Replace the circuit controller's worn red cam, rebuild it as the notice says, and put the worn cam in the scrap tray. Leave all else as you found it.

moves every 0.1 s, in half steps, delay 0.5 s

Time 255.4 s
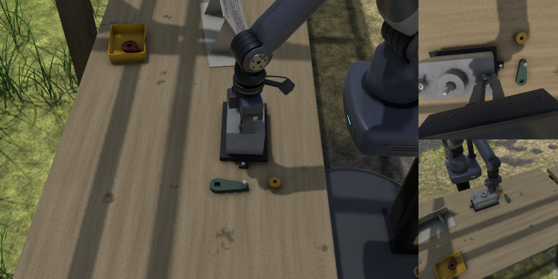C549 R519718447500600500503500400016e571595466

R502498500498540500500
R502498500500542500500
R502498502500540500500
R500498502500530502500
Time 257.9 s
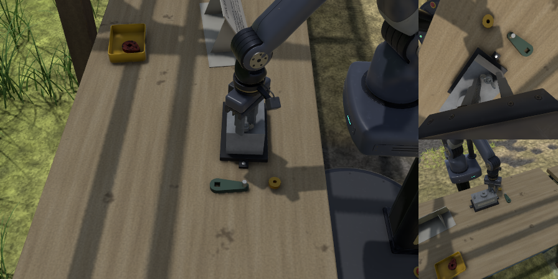C549 R519714447500600500436500423036e573594467

R449542421500446500500
R452554425500448500500
R457564432500454500500
R471560453500466500500
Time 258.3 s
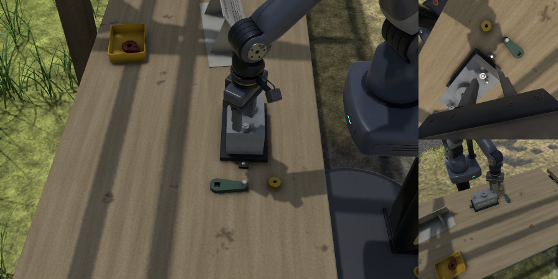C549 R515711440500600500449500414052e573595464

R486546477498482502500
R495526494498494502500
hold
hold
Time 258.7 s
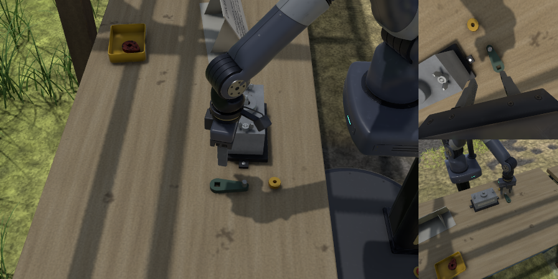C549 R505722424501600500485501401052e560607453

hold
hold
hold
hold
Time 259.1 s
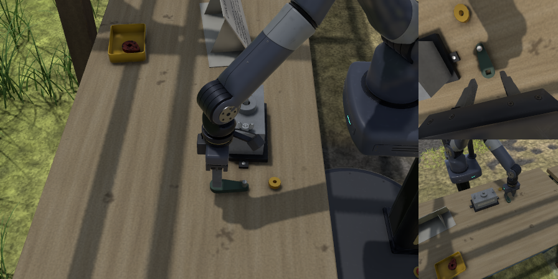C549 R502729421500600500493500400052e556612450

hold
R500512504
R498530504
R498544502
R500548502
R502536502
R502520502
R502508502
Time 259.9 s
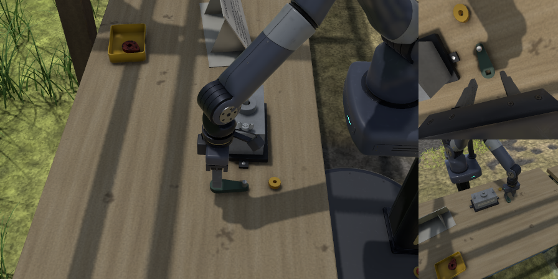C549 R502731421500600500493500400052e555613449

hold
hold
R502498502500500500460
R502498502500500500460
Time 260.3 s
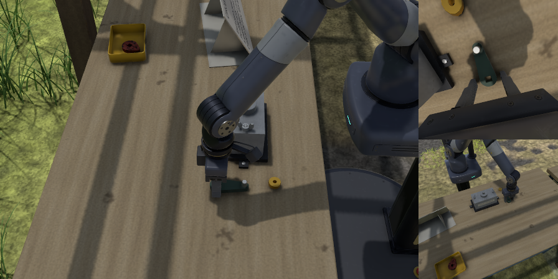C549 R502740421500600500492500400052e552618448

R502498502498500500460
R500498502498500500460
R500498504500500500464
hold
R502498502
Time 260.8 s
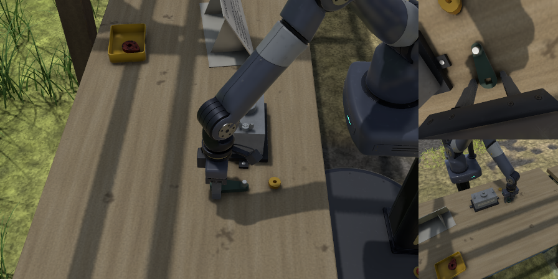C549 R502741421500600500492500400047e552618447

hold
hold
R502478502
R502456504
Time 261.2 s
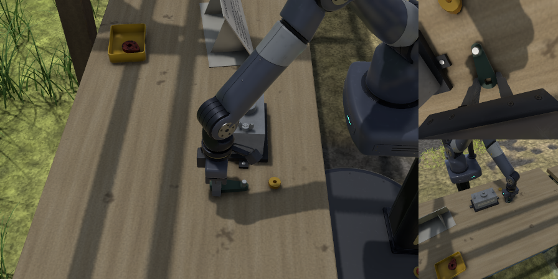C549 R502741421500600500493500400035e551618448

R505434508
R507418513
R513408527
R519414544
R529426563
R537436581
R542450596500498500500
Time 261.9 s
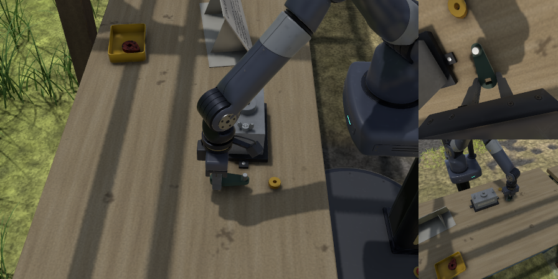C549 R503728422500600500493500400035e557610451

R545462606
R548468610
R545472604
R537480583
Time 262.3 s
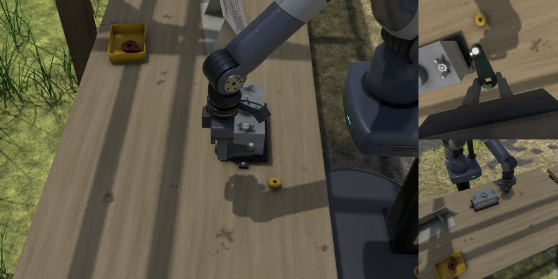C549 R508711435500600499493499400035e568598462

R524486552
R511492525502498500500
hold
hold
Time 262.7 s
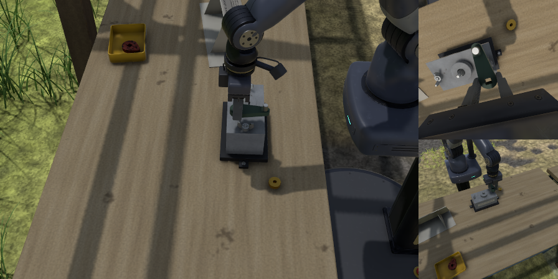C549 R517705455499600499493499400035e580590473

hold
hold
hold
R500500500
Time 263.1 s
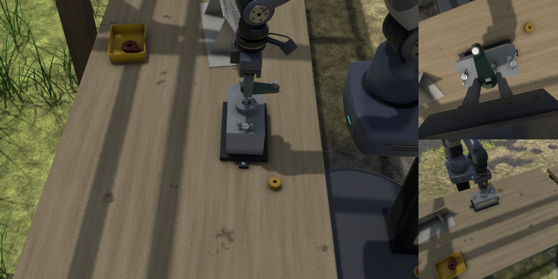C549 R521703465499600500494500400035e584588476

R500500500500500498500
hold
R500498502
hold
R502500502
R502510502
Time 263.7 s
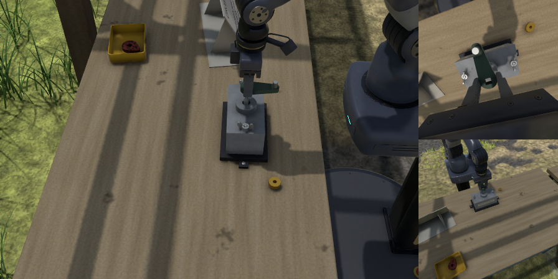C549 R521703465500600500494500400035e584588476

R502520502500502500500
R502526500
R502526500
R502526502
R502524502
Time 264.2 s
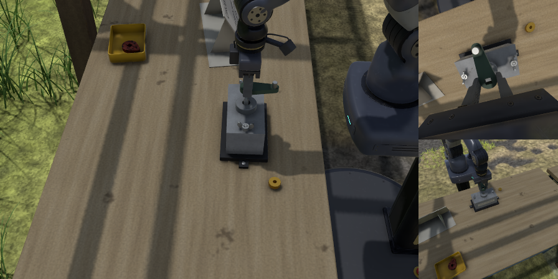C549 R521704465500600500494500400035e583589476

R500520500
R500516500
hold
hold
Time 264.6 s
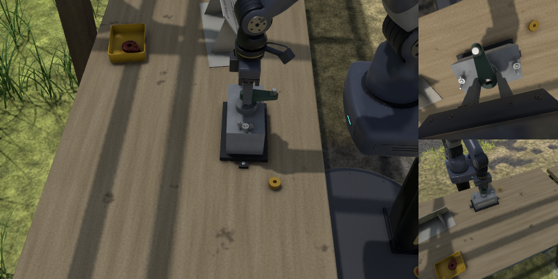C549 R521710465500600500493500400035e579590475

R504500502500500500517
hold
hold
hold
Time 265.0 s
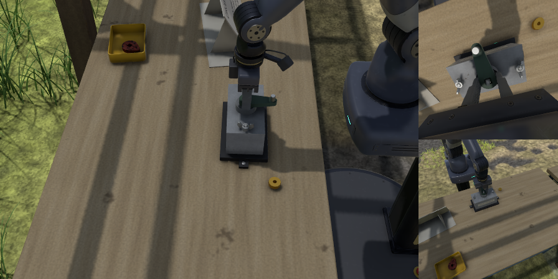C549 R521714465500600500493500400035e576592475

R500496500
R500482500
R502466500500498500500
R504456496500492500500
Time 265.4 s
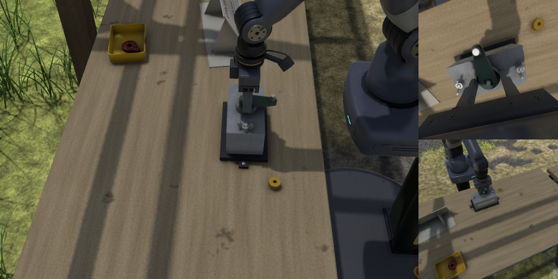C549 R521714465500600500493500400052e576592475

R507456487500482500492
R514472464500458500500
R524492439500432500500
R528508423500414500500
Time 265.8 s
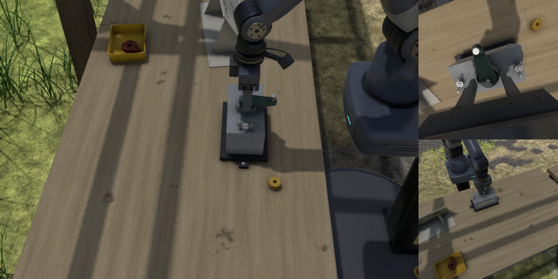C549 R521709464500600500495500400052e579590475

R532518418500406500500
R533524414500402500500
R533528410500396500500
R531540412500400500500
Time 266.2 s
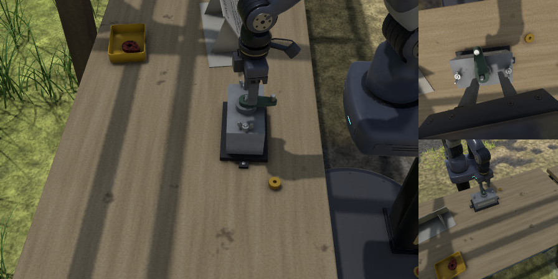C549 R524704454500600500534500406044e584588473

R529558416500404500500
R525578435500424500500
R517588456500448500500
R510574477498472500500
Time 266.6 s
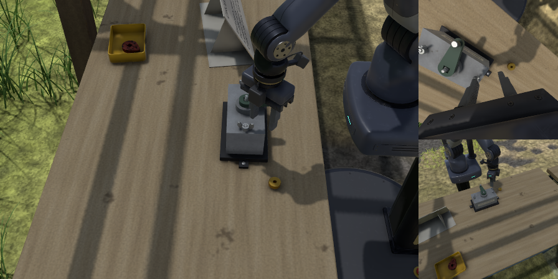C549 R531710435500600500589500454044e583590465

R503546494498490500500
R502522502
R500506502
hold
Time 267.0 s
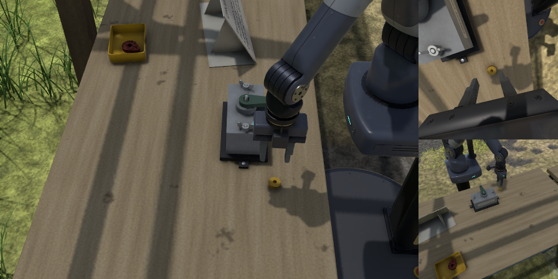C549 R536725423500600501600500501044e575597452

hold
R502510502
R502524504
R502532504
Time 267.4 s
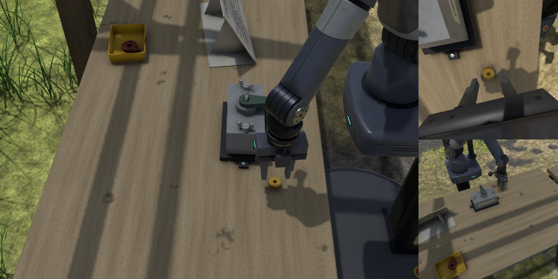C549 R536732422500600500600500506044e572601449

R500534502
R500526502
R500516502
hold
R502500502
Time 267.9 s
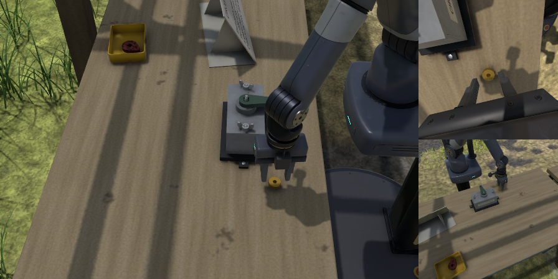C549 R536735422500600500600500505044e569603447

R502498502500500500460
R502498502500500500460
R500498502500500500460
hold
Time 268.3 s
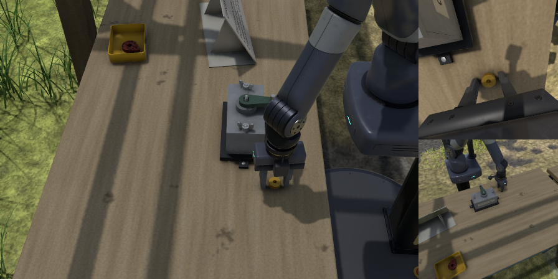C549 R536741422500600500600500505044e567606445

hold
hold
hold
hold
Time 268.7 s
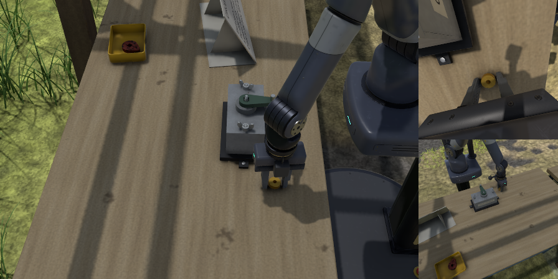C549 R536741422500600500600500505029e567606445

R502482502
R500462504498498500500
R499440510500492500500
R494424519500484500500
R490420535500468500500
R483424552500450500500
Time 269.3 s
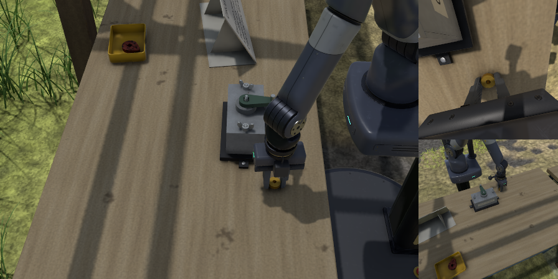C549 R536740422500600500600500505028e567605445

R475434569502434500500
R471442584502420500500
R468450594502410500500
R464456600502402500500
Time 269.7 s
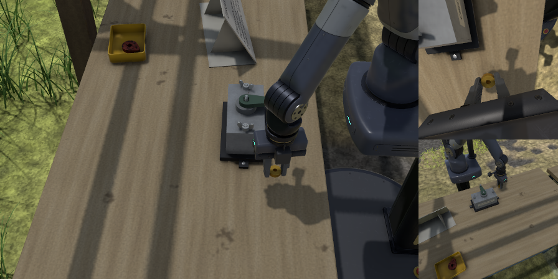C549 R535726425500600500599500515028e575596454

R464460600502402502500
R468462594502408502500
R475472571502428500500
R483482548502452500500
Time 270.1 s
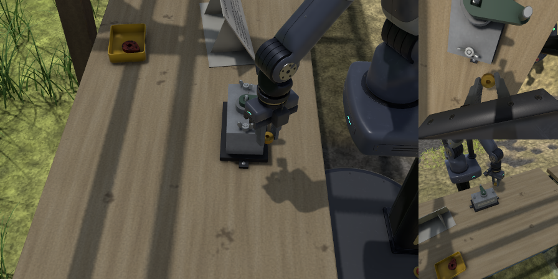C549 R529713440500600499577500563028e581590467

R492492523500478500500
R499496506500492500500
hold
hold
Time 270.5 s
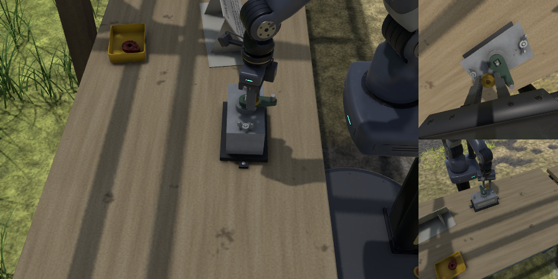C549 R522704461500600500519500598028e583588475

R502510500
R502520500
R502522500
R500518500
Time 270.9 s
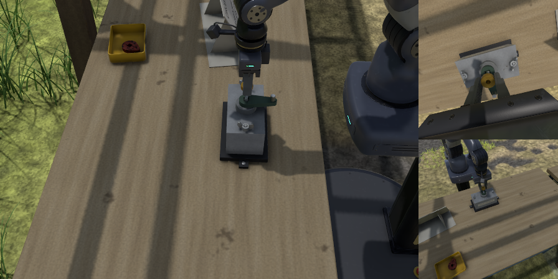C549 R520703465500600500503500600028e583588476

R502516502
R502514502
R502508502
hold
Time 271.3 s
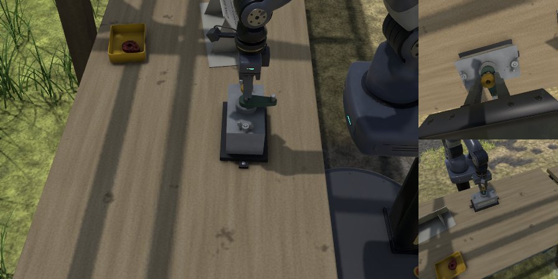C549 R521706465500600500503500600028e581589476

hold
R500500500500528500500
R500500500500560500500
R500500500498590502500
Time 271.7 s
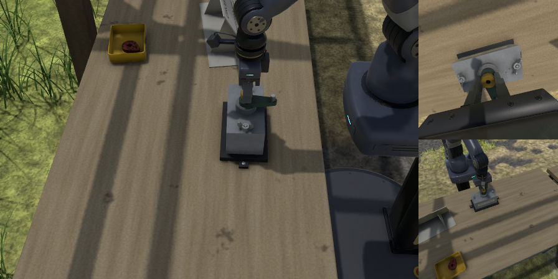C549 R521709465500600500503500600028e579590475

R500500500498610502500
R500500500498614500500
R500500500498616500500
R502500500498620500500
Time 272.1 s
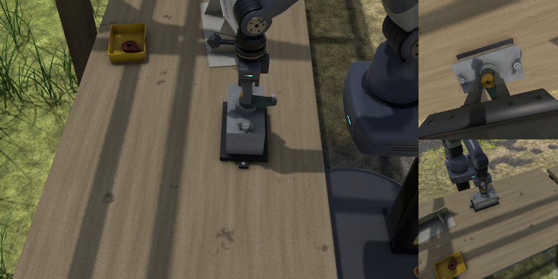C549 R521709465500600500518500598028e579590475

R502500500498620502500
R502500500498616502500
R502500500498618500500
R502500500498620500500
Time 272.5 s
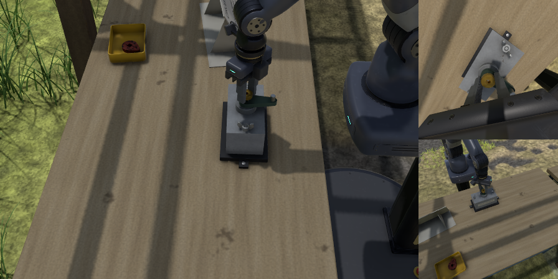C549 R521709465500600500583500556028e579590475

R502500500498618500500
R502500500498618500500
R502500500498618500500
R502500500498616500500
